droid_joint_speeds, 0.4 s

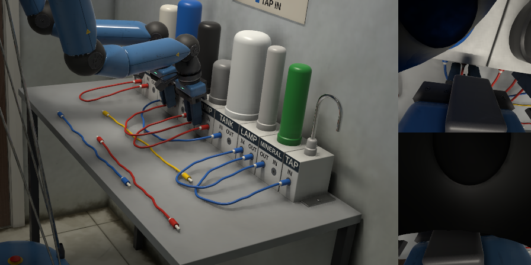R joints -10 9 85 -1 -81 10, 539 -140 57, 23 2 -97, 0 -100 -2, 22. L joints -26 15 77 -6 -78 27, 539 14 56, 26 -2 -97, 0 -100 2, 21. Torso joints 737. Base. Camera -353 -1499 684, 52 77 -38, 85 -53 9

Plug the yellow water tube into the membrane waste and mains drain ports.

[0.00, -0.03, 0.10, 0.00, -0.07, 0.00, 0.77, -0.01, -0.03, 0.11, 0.00, -0.08, 0.00, 0.77, 0.000, -0.001, 0.000, -0.001]
